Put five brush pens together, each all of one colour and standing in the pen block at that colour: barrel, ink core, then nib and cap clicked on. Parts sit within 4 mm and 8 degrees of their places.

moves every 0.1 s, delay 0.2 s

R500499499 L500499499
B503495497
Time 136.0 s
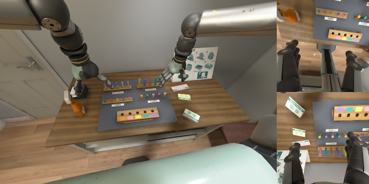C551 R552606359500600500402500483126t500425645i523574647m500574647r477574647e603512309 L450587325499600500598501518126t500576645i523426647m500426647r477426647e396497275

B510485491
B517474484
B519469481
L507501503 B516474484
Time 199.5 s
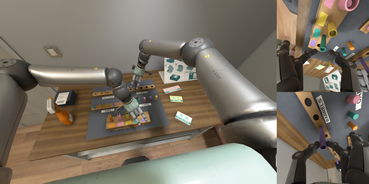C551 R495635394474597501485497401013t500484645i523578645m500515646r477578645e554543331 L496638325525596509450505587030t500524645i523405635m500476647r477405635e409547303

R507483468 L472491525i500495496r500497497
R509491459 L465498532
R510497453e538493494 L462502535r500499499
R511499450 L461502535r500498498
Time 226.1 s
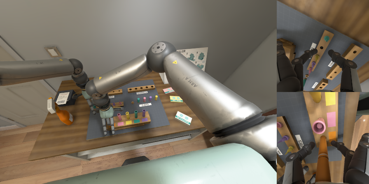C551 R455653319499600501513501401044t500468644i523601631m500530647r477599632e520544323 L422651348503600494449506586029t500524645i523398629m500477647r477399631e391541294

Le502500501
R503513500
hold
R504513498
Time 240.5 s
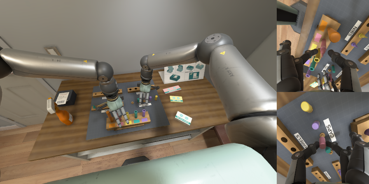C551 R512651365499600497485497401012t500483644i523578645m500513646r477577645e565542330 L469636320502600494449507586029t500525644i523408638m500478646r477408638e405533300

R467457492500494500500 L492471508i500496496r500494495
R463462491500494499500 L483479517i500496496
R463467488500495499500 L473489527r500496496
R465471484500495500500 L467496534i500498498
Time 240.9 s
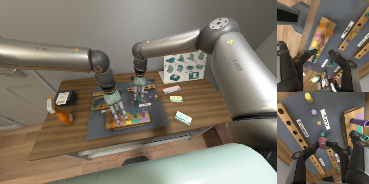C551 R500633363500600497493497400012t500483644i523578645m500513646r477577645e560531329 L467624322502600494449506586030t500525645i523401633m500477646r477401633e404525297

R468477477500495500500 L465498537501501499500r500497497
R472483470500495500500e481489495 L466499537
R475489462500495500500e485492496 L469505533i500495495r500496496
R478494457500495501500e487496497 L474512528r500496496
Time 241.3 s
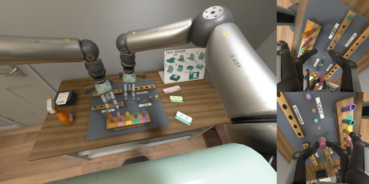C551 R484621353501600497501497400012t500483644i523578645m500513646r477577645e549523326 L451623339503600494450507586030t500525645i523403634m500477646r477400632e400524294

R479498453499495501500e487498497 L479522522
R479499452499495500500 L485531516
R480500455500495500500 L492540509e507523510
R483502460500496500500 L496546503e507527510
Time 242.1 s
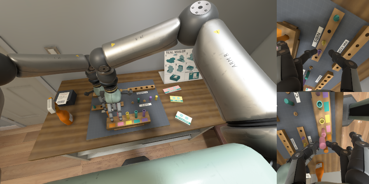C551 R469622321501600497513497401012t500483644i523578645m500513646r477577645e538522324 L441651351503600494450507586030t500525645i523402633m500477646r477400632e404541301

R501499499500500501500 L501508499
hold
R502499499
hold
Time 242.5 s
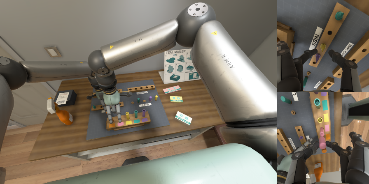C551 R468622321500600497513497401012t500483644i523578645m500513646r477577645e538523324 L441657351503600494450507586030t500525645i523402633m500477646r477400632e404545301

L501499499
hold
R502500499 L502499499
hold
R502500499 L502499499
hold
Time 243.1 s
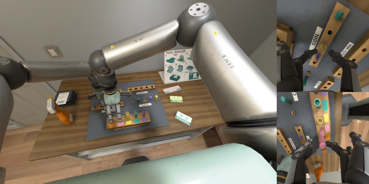C551 R469622321500600497513497401012t500483644i523578645m500513646r477577645e538523324 L441657351503600494450507586030t500525645i523402633m500477646r477400632e404544301

hold
R501499499
R501500499500500499500 L500502499t500497500m500503500r500497497
R501502499499500498500 L499507498t500496500m500504500
R501506499499500498500 L499510497t500496500m500504500
R501509499 L500511498t500496500m500504500
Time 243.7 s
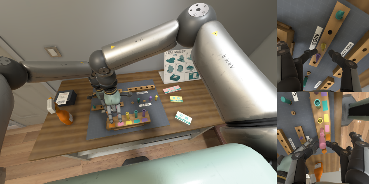C551 R469623321501600496513496401012t500483644i523578645m500513646r477577645e537523324 L441658351503600494450507586027t500524645i523402633m500479646r477401632e404545301

R501511499 L500509499t500496500m500504500
R501512499 L501506499t500496500m500504500
R501511499 Lt500496500m500504500
R502510499 Lt500496500m500504500
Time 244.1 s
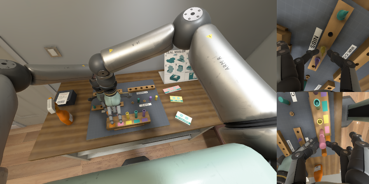C551 R469627321503600496513495401012t500483644i523578645m500513646r477577645e536526325 L440662351503600494450507586018t500519645i523402633m500483646r477401632e405548302

R501508499 Lt500496500m500504500
R501506499 Lt500496500m500504500
R501504499 Lt500500501m500501500
Lt500495498i500497497m500509496r500498498
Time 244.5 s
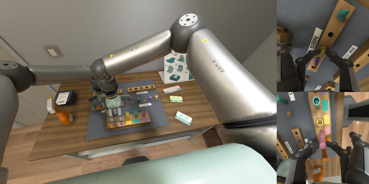C551 R469631321503600496513495401012t500483644i523578645m500513646r477577645e535528325 L440663351503600494450507586011t500516645i523402633m500487646r477401632e405548302

Lt500490495i500499500m500517492r500501501
Lt500486493i500503502m500521489r500504503
Li500505504r500505504
Rt500507497m500489496 Lt500487494i500506505m500520490r500506504
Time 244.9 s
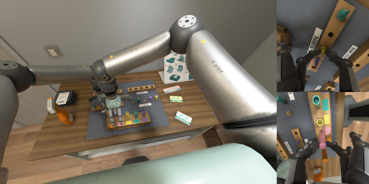C551 R469632321503600496513495401012t500483644i523578645m500513646r477577645e535529326 L440663351503600494450507586007t500514644i523403634m500489646r477403634e405548302

R501502499t500499500m500499500 Li500507505r500506504
R502503499m500501500 Li500504503r500505503
R502504499t500499500 Li500503502r500506504
R501504499t500499500 Li500502501r500506504
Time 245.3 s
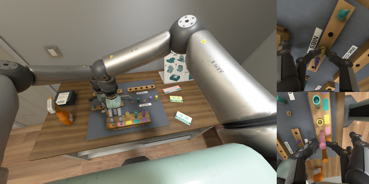C551 R469632321503600496513495401014t500482644i523578645m500514646r477577645e535529326 L440663351503600494450507586007t500514644i523410639m500489646r477410639e405548302

R501503499t500499500m500501500
R501508498501500500500t500495500i500502499m500505500r500502499
R502516498502500501500t500490500i500512494m500511500r500513493 Li500503502r500500499
R501525499t500488500i500517491m500513500r500517491
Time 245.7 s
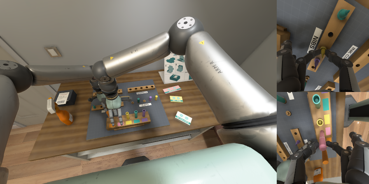C551 R469634321503600496513495401017t500481644i523578645m500516646r477577645e534530326 L440663351503600494450507586007t500514644i523413641m500489646r477416643e405548302

R501532499502500501500t500490500i500516490m500511500r500516490 Li500503502r500501500
R501531499503500502500t500494500i500511492r500512491 Li500501500r500504502
R501525499i500507494r500508493 Lr500506503
R502519499502500501500i500508493m500501500r500509492
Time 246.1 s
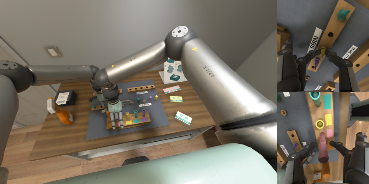C551 R469646321502600498513498401041t500470645i523595636m500529647r477595636e533538327 L440663351503600494450507586007t500514644i523415643m500489646r477416642e405548302

R502515499r500508493 Li500503501
R502512499i500504496
R503513499i500504496 Li500505502
R504514499i500503498 Li500505502
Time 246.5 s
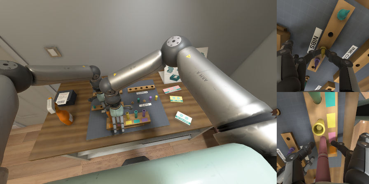C551 R469653321500600501513501401045t500468645i523599632m500530647r477599632e532542327 L440663351503600494450507586007t500514644i523416642m500489646r477422645e405548302

Ri500502498
Ri500504497
hold
hold
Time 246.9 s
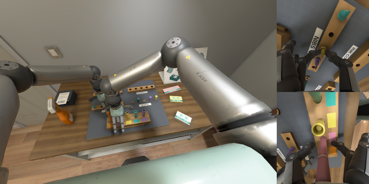C551 R469653322500600501513501401045t500468645i523600631m500530647r477601630e532543328 L440663351503600494450507586007t500514644i523422645m500489646r477422645e405549303

L500499500
R503511498t500501500m500498500r500501499
R502502498t500504500i500501499m500495500e498497499
R501491498499500499500e499492499
R501477498498500499500t500504500m500495500e502486499
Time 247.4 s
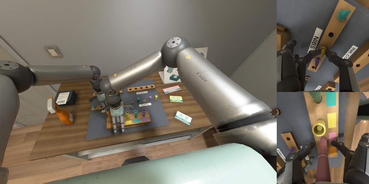C551 R469653322500600501513501401044t500468645i523601630m500530647r477601630e532543328 L440663351503600494450507586007t500514644i523423645m500489646r477422645e405549303

R500465498497500499500t500504500m500495500
R501463498497500499500t500504500m500495500 L501498498501500501500
R501465499498500499500t500504500m500495500
R501474499499500499500t500504500m500495500
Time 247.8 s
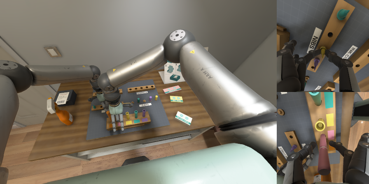C551 R469645321501600498513498401034t500472645i523601631m500524646r477601631e533536326 L440663350503600494450507586007t500513644i523423645m500489646r477422645e405548301

R501483499499500499500t500504500m500495500 L501500499
R501491499t500504500m500495500
R501496500t500504500m500495500
R501498500t500504500m500495500
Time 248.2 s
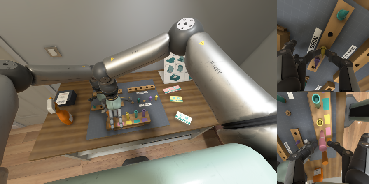C551 R469633321503600496513496401024t500477644i523601631m500518646r477601631e535530326 L440663351503600495450506586007t500513644i523423645m500489646r477422645e405548302

Rt500504500m500495500
Rt500504500m500495500
Rt500503499i500501499m500494497
Rt500508497i500498501m500486493r500499501
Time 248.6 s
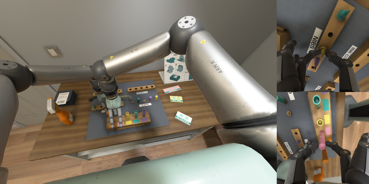C551 R469632321503600496513496401015t500481645i523601631m500514647r477601631e535529326 L440663351503600495450506586007t500513644i523423645m500489646r477422645e405548302

R501499499t500513495i500495504m500478489r500495504
R501495498t500514494i500494505r500493506
R501492498t500515494i500495504r500493506
Ri500496503r500494505
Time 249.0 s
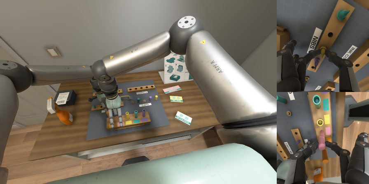C551 R469632321503600496513496401013t500481645i523595636m500512646r477597634e535529325 L440663351503600495450506586007t500513644i523423645m500489646r477422645e405548302

hold
hold
R502503498t500510497m500485494
R502507497t500503499i500501500m500495498r500501499
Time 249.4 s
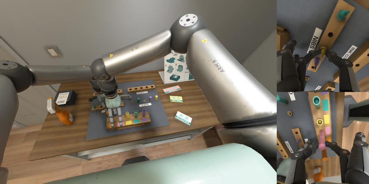C551 R469630321503600496513496401012t500481644i523591639m500512646r477590639e535528325 L440663351503600495450506586007t500513644i523423645m500489646r477422645e405548302

R502506497t500499500m500501500
hold
Rt500499500
Rt500499500m500500499
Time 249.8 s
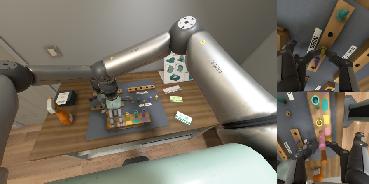C551 R469633320503600496513496401015t500480645i523590639m500514646r477591639e535530326 L440663351503600495450506586007t500513644i523423645m500489646r477422645e405548302

Rt500496500m500503500
R501498500t500492500i500506496m500510500r500505497
R501491499t500490500i500509493m500512500r500508494
R501484500t500494500m500509500r500509493 L501498499
R504479504500501500500t500498500i500506495r500507494 L501492499
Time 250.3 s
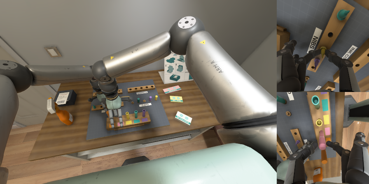C551 R469632320503600496513496401026t500475645i523592638m500519646r477593637e535529326 L440663351503600495450506586007t500513644i523423645m500489646r477422645e405548302

R507477511500502500500t500501500i500505495 L501484499
R513482525500503500500e513487499 L502473499
R519490537500504500500i500503497 L504463499
R521496544500504500500r500501499 L508457500
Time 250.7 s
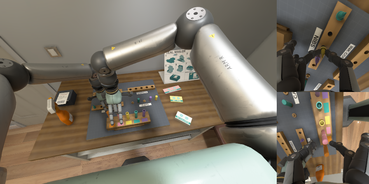C551 R472623326503600496510496401036t500472645i523600631m500526646r477601630e540523325 L441656351503600495450506586007t500513644i523423645m500489646r477422645e404544301

R522498547500504501500 L514454501e506473499
R523500545500504501500 L520456500e511475501
R524502542501504500500 L524462498e513480502
R528505537501504500500 L528469493e513484502
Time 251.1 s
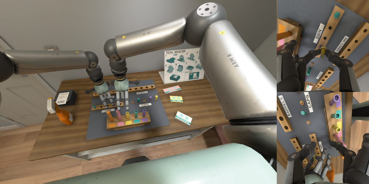C551 R481622346502600495504495400036t500472645i523602629m500526646r477602629e546523326 L445638351502600495450505586007t500513644i523423645m500489646r477422645e404533299

R531509530501504500500 L530476487
R536514524501504500500 L533484480
R540517519501504500500 L535490473
R544521513501504500500 L536496468
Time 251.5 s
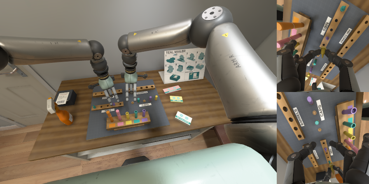C551 R494626360501600496498496400036t500472645i523602629m500526646r477602629e553526328 L458627346502600495450505586007t500513644i523423645m500489646r477422645e408527300

R546524508501504501500 L536498465
R546524507500504501500e531513501 L536501464
R545524507500505500500e527510499 L535503465
R545525507501505500500e526515499 L529509470
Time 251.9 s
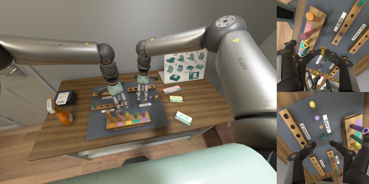C551 R510634365500600496493496400036t500472645i523602629m500526646r477602629e564530329 L471626334502600495450505586007t500513644i523423645m500489646r477422645e410527301

R543524506501504500500e531523498 L522514477
R538525506501504500500 L513516486
R531525505500504500500 L505514493
R519520502 L500508497
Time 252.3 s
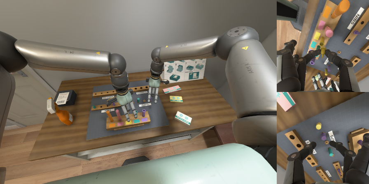C551 R531647369500600497486497401036t500472645i523602629m500526646r477602629e580539328 L483632323502600495450505586007t500513644i523423645m500489646r477422645e417531304

R508515500
R502507499
hold
hold
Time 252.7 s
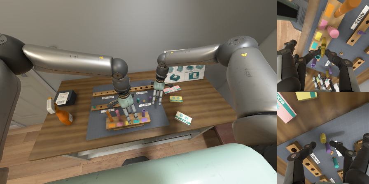C551 R537654370500600496484496401036t500472645i523602629m500526646r477602629e583543327 L483634322502600495450505586007t500513644i523423645m500489646r477422645e417532305

R499499499
hold
L498499499
hold
L498499499
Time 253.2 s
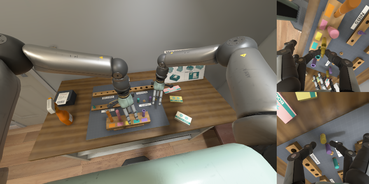C551 R537654371500600497484497401036t500472645i523602629m500526646r477602629e582543327 L483634322502600495450505586007t500513644i523423645m500489646r477422645e417532305

hold
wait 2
R500504498t500503500m500497500 L499501498
R500509497t500505500m500496500 L498503498
R500512497m500496500 L498505498499500500500e499500500
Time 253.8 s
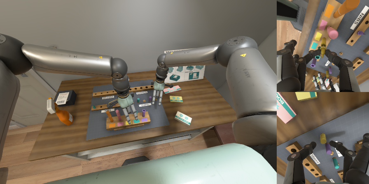C551 R537655370500600497484497401035t500473645i523602629m500525646r477602629e582543327 L483634322502600495450505586007t500513644i523423645m500489646r477422645e417532305

R500512498t500505500m500496500 L499506498
R500508499t500505500m500496500 L500506499
R500503499m500496500 L500506499
Rt500504500m500496500 L499505498
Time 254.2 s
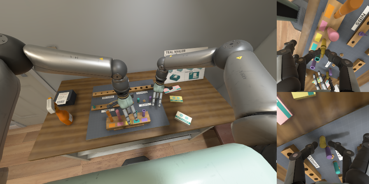C551 R537659370500600496484496401026t500477645i523602629m500521646r477602629e582546328 L483636322502600494450506586007t500513644i523423645m500489646r477422645e417532305

Rt500504500m500496500 L499504498
Rt500504500m500496500
Rt500504500m500496500
Rt500502499m500497499
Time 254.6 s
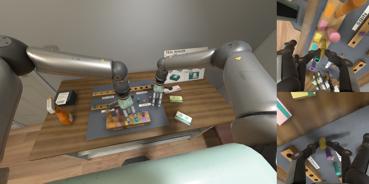C551 R537660370500600497484497401017t500482645i523602629m500517646r477602629e582546328 L483637322502600494450506586006t500513644i523423645m500489645r477422645e417534305

Rt500507497i500497503m500488495r500496503
Rt500512495i500495504m500480491r500494505
Rt500514494i500494505m500479490r500494505
R498499499i500494505m500479491r500494505
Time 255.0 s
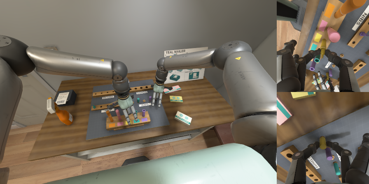C551 R537660370500600497484497401013t500484644i523600631m500515646r477599632e582546328 L483637322502600494450506586006t500513644i523423645m500489645r477422645e417534305

Ri500494505r500494505
Ri500493505r500493505
Ri500493504r500493504
Ri500493504r500493504
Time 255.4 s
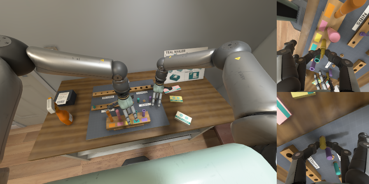C551 R537660370500600497484497401012t500484644i523593637m500514646r477592638e581546328 L483637322502600494450506586006t500513644i523423645m500489645r477422645e417534305

Ri500493504r500493504
Ri500493504r500493504 L499505498
Ri500493504r500494503 L499508498
Ri500494503r500496502 L499511499m500520492
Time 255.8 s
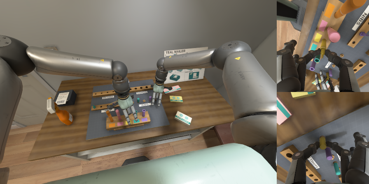C551 R537660370500600497484497401012t500484644i523585641m500514646r477585642e581546328 L483637322502600494450506586006t500513644i523423645m500489645r477422645e417534305

R499499499i500495502r500497501 L499513499m500521491
L498514498500500500500
hold
L498510498
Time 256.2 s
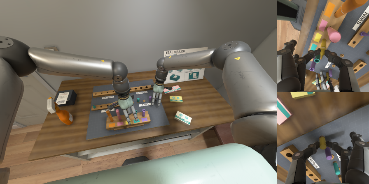C551 R536660371500600497484497401012t500484644i523578645m500514646r477579644e581547329 L483638323503600495450506586006t500512642i523423645m500488645r477422645e417535306

L498504498
L498500498
L499496498
L499495498
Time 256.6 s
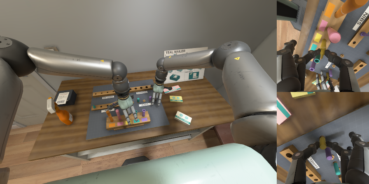C551 R536660370500600496484496401012t500484644i523577645m500514646r477578645e581547328 L483638322503600494450507586006t500513643i523423645m500488645r477422645e417534305

hold
hold
hold
L500499499
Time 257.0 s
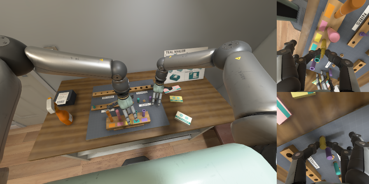C551 R536660370500600497484497401012t500484644i523577645m500514646r477578645e581546328 L482637322503600494450506586007t500514643i523423645m500489646r477422645e417534305

L500501499t500493498m500511496
L500504498t500499500m500501500
L499505498t500501500m500499500
hold
R499495499 Lt500501500
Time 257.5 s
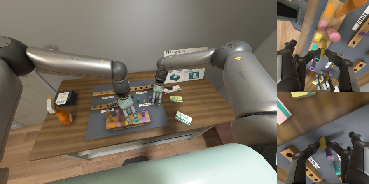C551 R536660370500600497484497401012t500484644i523577645m500514646r477578645e581546328 L483638322503600494450506586008t500514644i523423645m500488646r477422645e417534305

R499488499 Lt500502500m500499500
R498477498 Lt500506500i500498499m500495500r500498499
R496467498500498500500 Lt500511501i500488494m500490500r500487493
R488461496500497500500 L500496498t500512501i500483491m500490500r500486492
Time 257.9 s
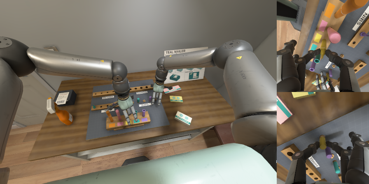C551 R536657370500600497484497401012t500484644i523577645m500514646r477578645e583543327 L483638322503600494450506586011t500515644i523423645m500487646r477422645e417534305

R478460495500496500500e490477500 L500488498t500507501i500486492m500494500r500486492
R469463493500495500500e480477502 L499479499t500502501i500487491r500487491
R462467492500495500500e475481503 L498471499t500499501i500491492m500500501r500490492
R457468491500495499500e470487504 L494469503i500493494
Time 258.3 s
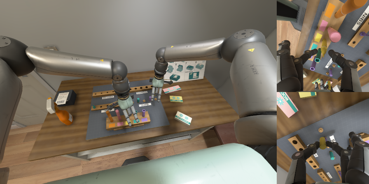C551 R530641369499600497489497401012t500484644i523577645m500514646r477578645e580534327 L483635322503600494450506586031t500526645i523407637m500477646r477406637e416532304

R456470490500495499500e468487503 L487475510t500499500i500497497r500496497
R457472488500496500500 L479484520r500497498
R460475484500496500500 L470491528r500496497
R463479478500495500500 L465496533
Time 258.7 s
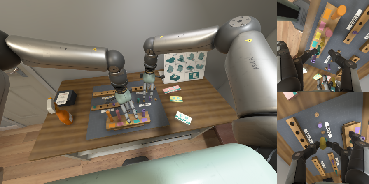C551 R512628365500600497496497400012t500484644i523577645m500514646r477578645e568527328 L479624325503600494450506586030t500525645i523401633m500477647r477400631e413526302

R467484471500496500500 L463499535
R472490465500496500500 L464500533
R477495459500496500500 L464502530501500500500e494500497
R479498456499496501500 L464506524
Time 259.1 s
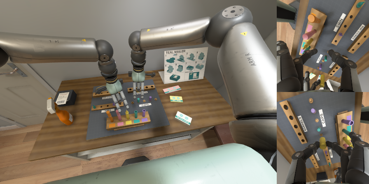C551 R497620355501600497502497400012t500484644i523577645m500514646r477578645e561524327 L465623340503600494450507586029t500524645i523401633m500477647r477398629e408526299

R479499453499495501500e486497499 L464511518
R480500454500495500500e484497499 L463517510
R482501458500496500500 L461523503
R485503467499497500500 L460527498501499500500
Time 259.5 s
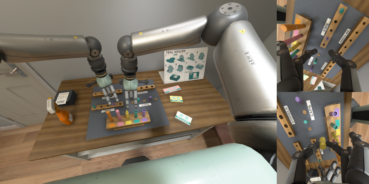C551 R487619336500600497509497400012t500484644i523577645m500514646r477578645e555522327 L449627350503600494450507586029t500524645i523401633m500477647r477397629e404527298

R490505478 L461529495
R496505488 L462531493
R500502495 L462532492
L466531492
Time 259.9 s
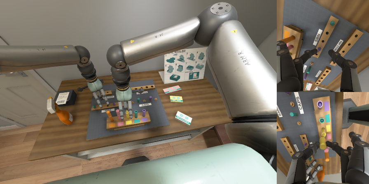C551 R482621324501600497513497401012t500484644i523577645m500514646r477579645e551524327 L432639349503600495449506586029t500524645i523401633m500477647r477397629e395534294

L472530493e488523495
R501499499 L481525495e494522498
L490520497
L497511498
